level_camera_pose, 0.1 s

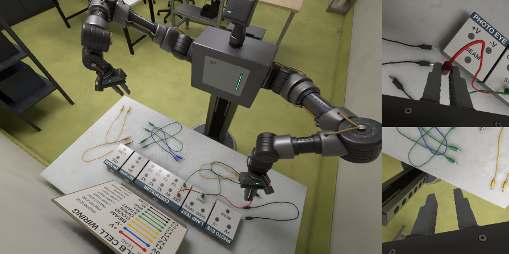R -302 614 581, 27 96 7, -96 27 -7, 26. L 272 777 137, -6 86 -51, -100 -3 6, 13. Base. Camera 946, 2 84 53, 100 -3 0
R424653395527596507404527493026 L568694284494586449400497506013 B500500500

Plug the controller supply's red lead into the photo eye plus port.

L558697271495575434400500507000
